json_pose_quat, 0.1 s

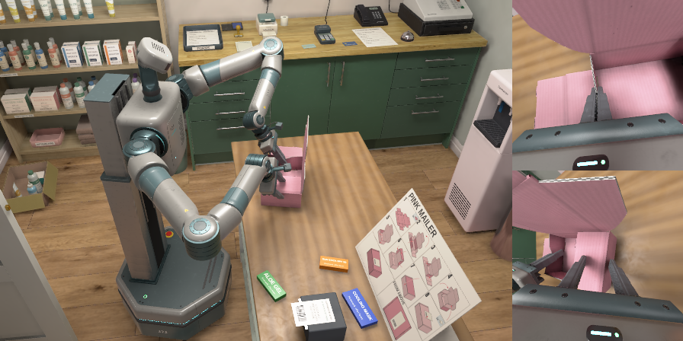R 546 -113 89, 28 50 -82, 0 -85 -53, 56. L 551 111 24, 54 0 -84, 0 -100 0, 2. Base. Camera 623 -1347 1192, -11 77 -63, 99 13 -1
{"right": {"position": [0.546, -0.113, 0.089], "rotation": [0.270, -0.952, 0.040, -0.135], "gripper": 0.056}, "left": {"position": [0.551, 0.111, 0.024], "rotation": [0.001, -0.960, -0.002, -0.280], "gripper": 0.002}, "base": [0.000, 0.000, 0.000]}

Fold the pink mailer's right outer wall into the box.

{"right": {"position": [0.554, -0.106, 0.083], "rotation": [0.186, -0.959, 0.044, -0.210]}, "left": {"position": [0.552, 0.109, 0.020], "rotation": [0.001, -0.962, 0.002, -0.274], "gripper": 0.000}}
